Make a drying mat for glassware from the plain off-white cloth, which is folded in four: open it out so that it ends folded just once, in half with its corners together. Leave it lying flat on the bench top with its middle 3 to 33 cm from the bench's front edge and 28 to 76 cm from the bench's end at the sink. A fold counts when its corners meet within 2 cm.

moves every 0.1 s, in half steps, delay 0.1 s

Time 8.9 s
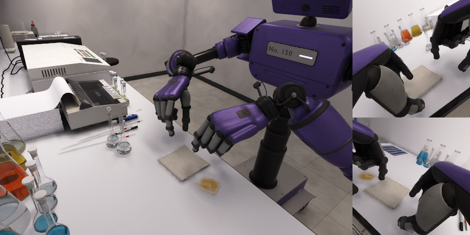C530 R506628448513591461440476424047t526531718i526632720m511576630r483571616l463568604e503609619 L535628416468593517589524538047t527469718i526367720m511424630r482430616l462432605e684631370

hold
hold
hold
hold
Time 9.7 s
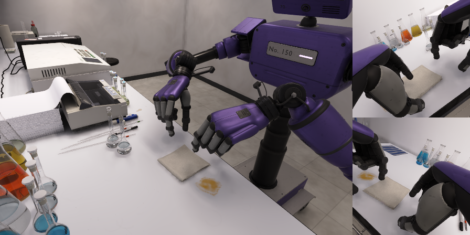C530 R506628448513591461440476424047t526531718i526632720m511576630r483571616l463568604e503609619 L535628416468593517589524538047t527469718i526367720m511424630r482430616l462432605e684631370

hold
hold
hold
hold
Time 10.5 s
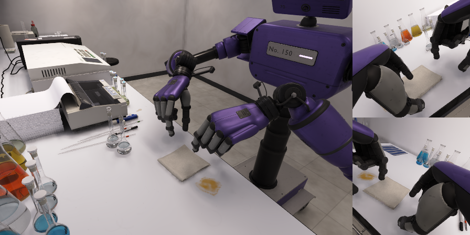C530 R506628448513591461440476424047t526531718i526632720m511576630r483571616l463568604e503609619 L535628416468593517589524538047t527469718i526367720m511424630r482430616l462432605e684631370

hold
hold
hold
hold
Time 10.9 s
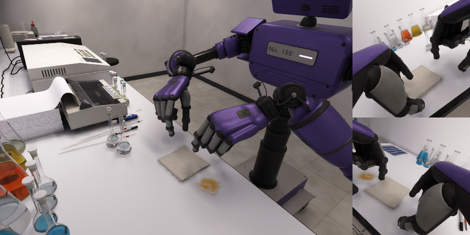C530 R506628448513591461440476424047t526531718i526632720m511576630r483571616l463568604e503609619 L535628416468593517589524538047t527469718i526367720m511424630r482430616l462432605e684631370

hold
hold
hold
hold
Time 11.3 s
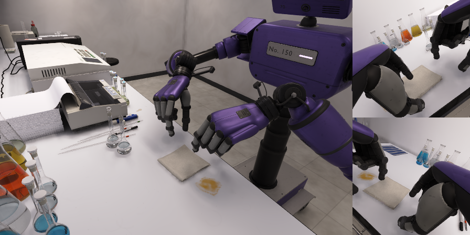C530 R506628448513591461440476424047t526531718i526632720m511576630r483571616l463568604e503609619 L535628416468593517589524538047t527469718i526367720m511424630r482430616l462432605e684631370

hold
hold
hold
hold
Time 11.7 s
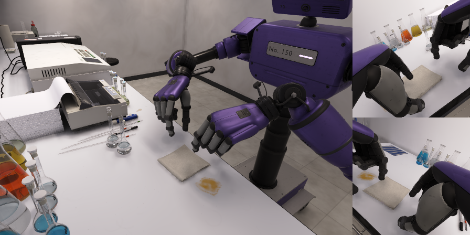C530 R506628448513591461440476424047t526531718i526632720m511576630r483571616l463568604e503609619 L535628416468593517589524538047t527469718i526367720m511424630r482430616l462432605e684631370

hold
hold
hold
hold
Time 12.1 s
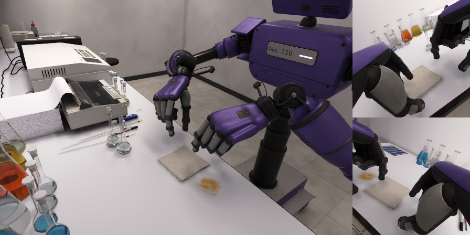C530 R506628448513591461440476424047t526531718i526632720m511576630r483571616l463568604e503609619 L535628416468593517589524538047t527469718i526367720m511424630r482430616l462432605e684631370

hold
hold
hold
hold
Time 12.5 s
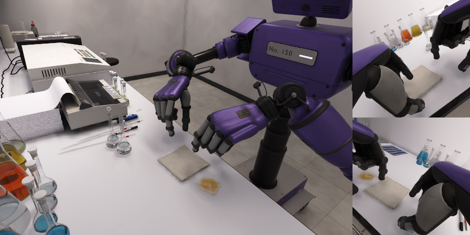C530 R506628448513591461440476424047t526531718i526632720m511576630r483571616l463568604e503609619 L535628416468593517589524538047t527469718i526367720m511424630r482430616l462432605e684631370

hold
hold
hold
hold
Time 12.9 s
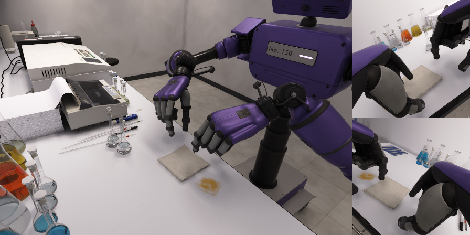C530 R506628448513591461440476424047t526531718i526632720m511576630r483571616l463568604e503609619 L535628416468593517589524538047t527469718i526367720m511424630r482430616l462432605e684631370

hold
hold
hold
hold
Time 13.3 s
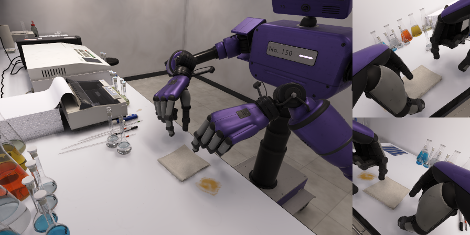C530 R506628448513591461440476424047t526531718i526632720m511576630r483571616l463568604e503609619 L535628416468593517589524538047t527469718i526367720m511424630r482430616l462432605e684631370

hold
hold
hold
hold
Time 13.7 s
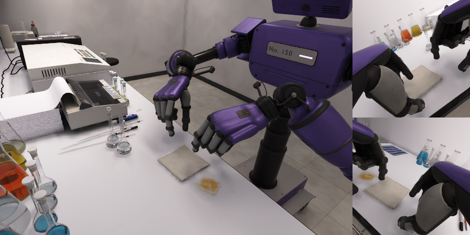C530 R506628448513591461440476424047t526531718i526632720m511576630r483571616l463568604e503609619 L535628416468593517589524538047t527469718i526367720m511424630r482430616l462432605e684631370

hold
hold
hold
hold
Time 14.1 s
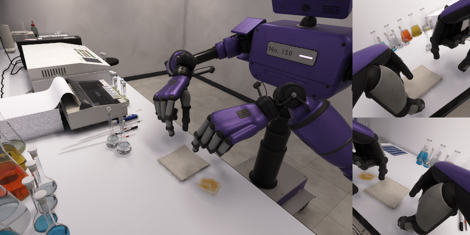C530 R506628448513591461440476424047t526531718i526632720m511576630r483571616l463568604e503609619 L535628416468593517589524538047t527469718i526367720m511424630r482430616l462432605e684631370

hold
hold
hold
hold
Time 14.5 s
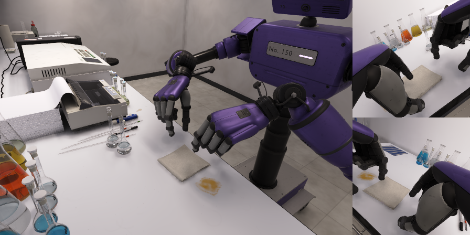C530 R506628448513591461440476424047t526531718i526632720m511576630r483571616l463568604e503609619 L535628416468593517589524538047t527469718i526367720m511424630r482430616l462432605e684631370

hold
hold
hold
hold
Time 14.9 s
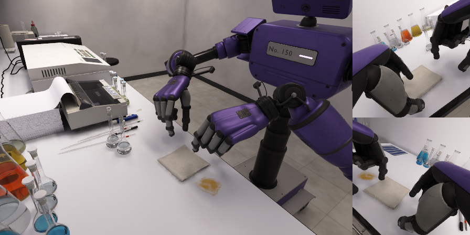C530 R506628448513591461440476424047t526531718i526632720m511576630r483571616l463568604e503609619 L535628416468593517589524538047t527469718i526367720m511424630r482430616l462432605e684631370

hold
hold
hold
hold
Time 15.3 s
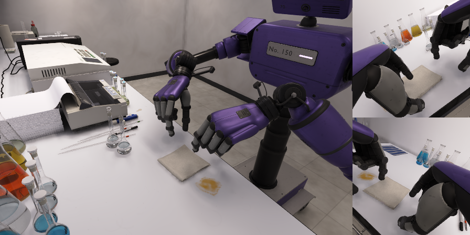C530 R506628448513591461440476424047t526531718i526632720m511576630r483571616l463568604e503609619 L535628416468593517589524538047t527469718i526367720m511424630r482430616l462432605e684631370

hold
hold
hold
hold
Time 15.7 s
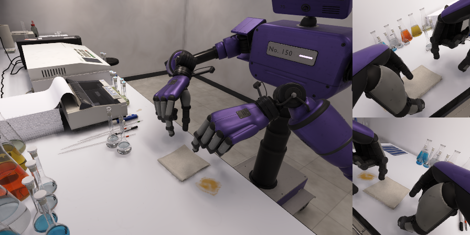C530 R506628448513591461440476424047t526531718i526632720m511576630r483571616l463568604e503609619 L535628416468593517589524538047t527469718i526367720m511424630r482430616l462432605e684631370

hold
hold
hold
hold
